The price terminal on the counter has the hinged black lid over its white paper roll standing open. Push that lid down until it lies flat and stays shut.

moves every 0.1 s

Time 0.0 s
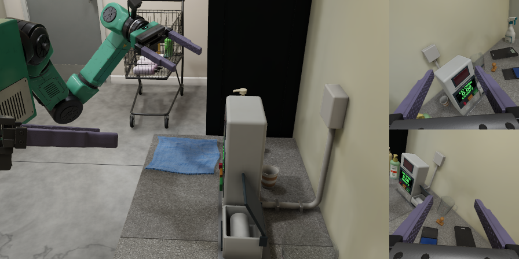C528 R469557360589526538545464418080e376600323 L494565465576527441435522427080e405606496

R499499500500500500484 L499499500
R503502504500501501500
R509507510500501503468
R517512517500502506500
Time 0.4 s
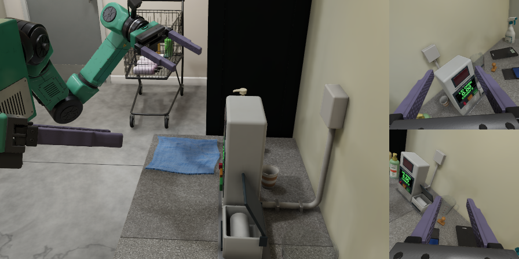C528 R472560363588529537546466418048e378598321 L494564465576527441435522427080e405606496

R523517523500503509483
R528521527500504511500e540479485
R531524529501505511484e549487498
R533525530501505512500e554495511
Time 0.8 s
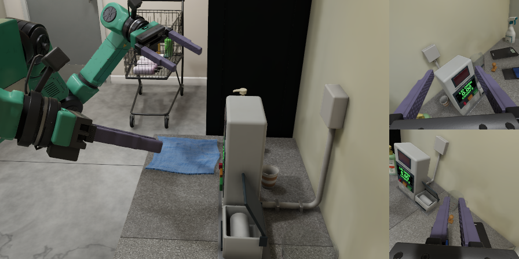C528 R486569375585543532545474415016e394590316 L494565465576527441436522427080e405606496

R532525531500505512484e553500522
R531525531500505512500e548502528
R531526531500504512500
R531528531500504512500
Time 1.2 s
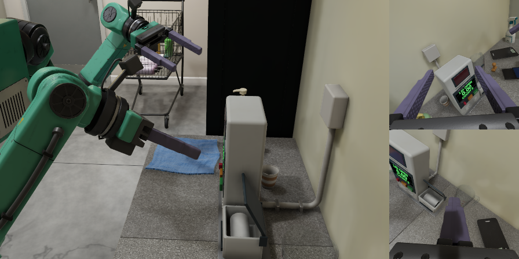C528 R500581388577558526543482412000e415591327 L494565465576527441436522427080e405606496

R531529529500505512500
R531529528501505511500
R530530528501504511500
R529532527501504512500
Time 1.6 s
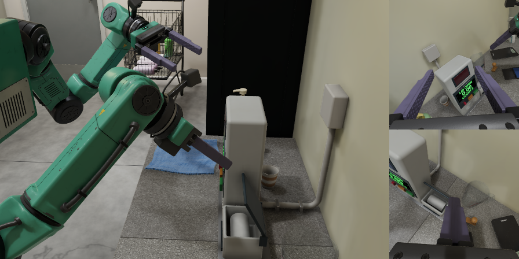C528 R515595400567571521539490409000e428589341 L494564465576527441436522427080e405606496

R529533526501504512500e523484530
R528534523501504511500e522477525
R525533518500505510500e519477526
R521530514500504509500e514480526
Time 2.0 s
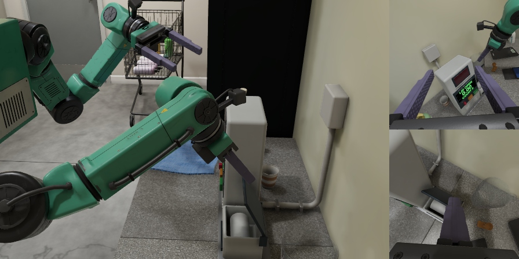C528 R527610409556581517534496406000e437580353 L495565465576527441436522427080e405606496

R516527511501503507500e511484526
R511522507501502505500
R507517505501502504500
R504510503501501503500
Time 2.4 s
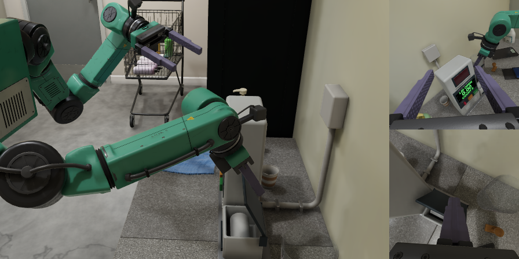C528 R532619411549586515531500405000e441574363 L494565465576527441436522427080e405606496

hold
hold
hold
hold
hold
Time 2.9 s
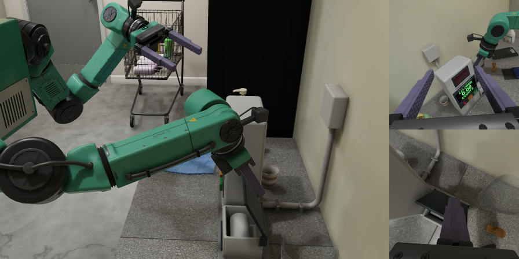C528 R532619412549586516531500405000e441574364 L494565465576527441435522427080e405606496

hold
R497498499
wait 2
R499499499
hold
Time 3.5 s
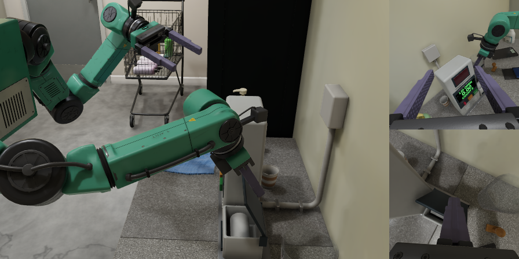C528 R532619412549586516531500405000e441574364 L494564465576527441435522427080e405606496

R498499499
R494502497
R488505495500500501500
R481509497499500502500
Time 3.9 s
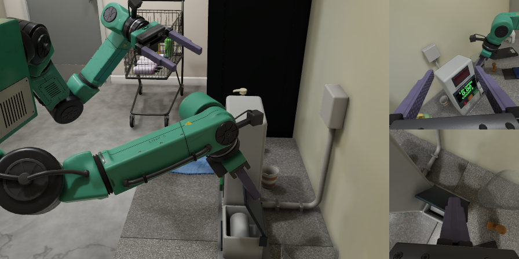C528 R529621411548586516531500405000e440576361 L494565465576527441435522427080e405606496

R476513500499500503500
R474519501498500505500
R476523501498500506500
R481524500499500505500
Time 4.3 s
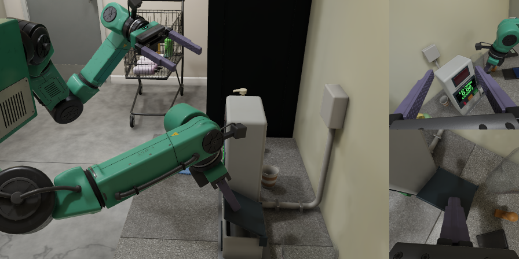C528 R519630411542590513531500405000e437582358 L494564465576527441435522427080e405606496

R486524500499500504500
R491521500499500504500
R495517500499500503500
R497515500499500502500
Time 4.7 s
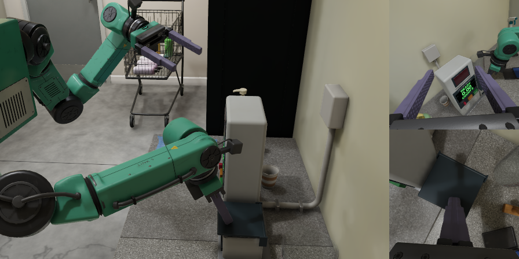C528 R516638411538592512531500405000e436584359 L494564465576527441435522427080e405606496

R498515499
R498520499
R498524499
R498526499
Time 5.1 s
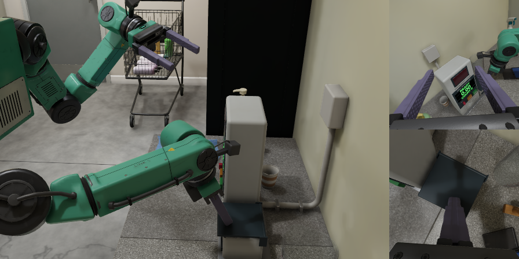C528 R516638411540591512531499405000e436584360 L493564465576526441436522427080e405605496

R498526499
R498527499
hold
hold
R498515499
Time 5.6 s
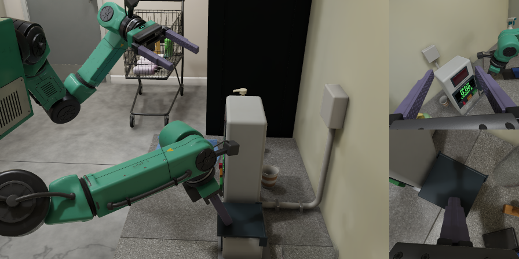C528 R516638411541590512531499405000e436585360 L493564465576526441436522427080e405606496

R497502499499500505540
R495484499500500504500
R493464498501500501540
R489451497500500500540 L495497499
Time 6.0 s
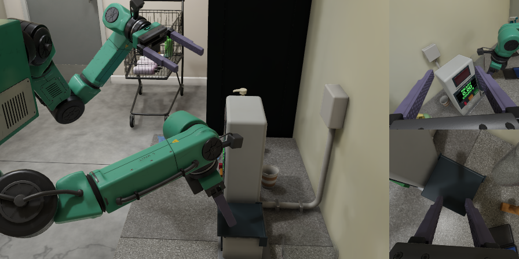C528 R515632411537592512531500405043e437583357 L495565465576527441435522427080e406606496

R486453495500500500537
R488460495
R490467495
R491476496 L500500499
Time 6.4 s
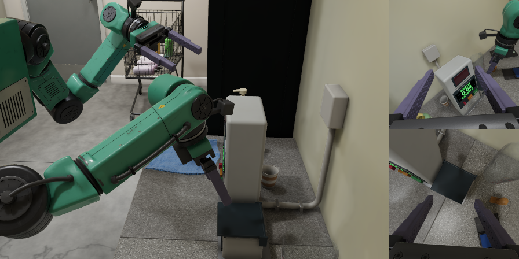C528 R510614410538592512531500405080e438578353 L494564465576527441435522427080e405606496

R493484497
R495492498
hold
hold
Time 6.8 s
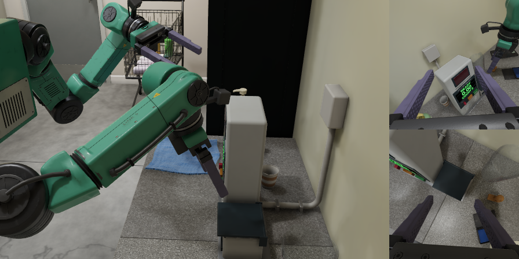C528 R508610409537592512531500405080e438577352 L494564465576527441435522427080e405606496

hold
hold
hold
hold
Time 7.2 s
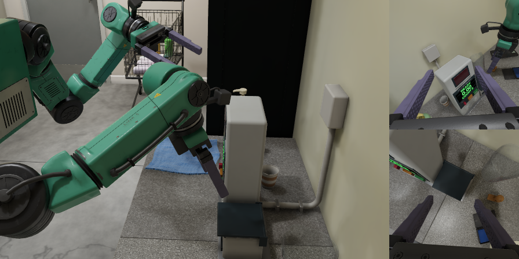C528 R509610409537592512531500405080e438577352 L494564465576527441435522427080e405606496

hold
hold
hold
hold
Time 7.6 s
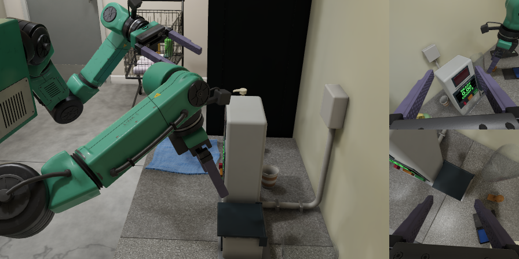C528 R509610409537592512531500405080e438577352 L494564465576527441435522427080e405606496

done
